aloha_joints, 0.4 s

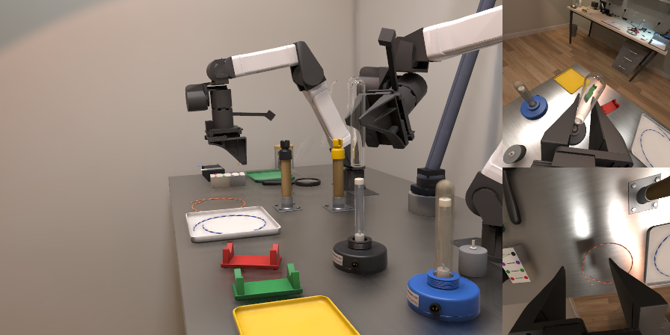R joints 2 27 73 83 92 2, 397 -293 118, -3 -4 -100, 1 100 -4, 75. L joints 53 -25 126 72 153 -98, 304 261 247, 75 49 -45, 55 -83 0, 23. Camera 611 936 292, -19 -97 -16, -98 20 -5
[0.928, -0.445, 2.199, 1.265, 2.673, -1.703, 0.30, 0.032, 0.465, 1.268, 1.444, 1.606, 0.041, 1.00]

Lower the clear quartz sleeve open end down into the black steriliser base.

[0.929, -0.467, 2.232, 1.245, 2.676, -1.707, 0.27, 0.032, 0.465, 1.268, 1.444, 1.606, 0.041, 1.00]
